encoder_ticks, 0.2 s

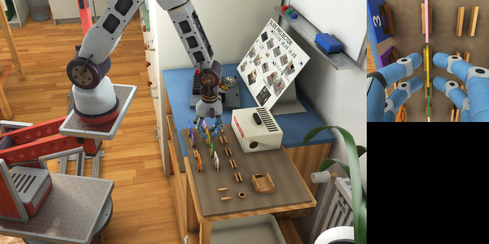R joints 2 30 125 0 24 -23, 722 -18 62, 1 0 -100, 94 34 1, 13, tips 19 -15 147, 18 15 147, -18 15 147, -18 -15 146. Torso joints 412. Base. Camera 821 -1081 924, -14 78 -61, 99 17 -1
2076,2390,3474,2052,2323,1792,13,19,-15,147,18,15,147,-18,15,147,-18,-15,146,412,0,0,2048

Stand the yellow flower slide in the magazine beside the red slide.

2076,2390,3474,2052,2323,1792,4,19,-9,147,18,10,147,-18,9,147,-18,-10,146,412,0,0,2048
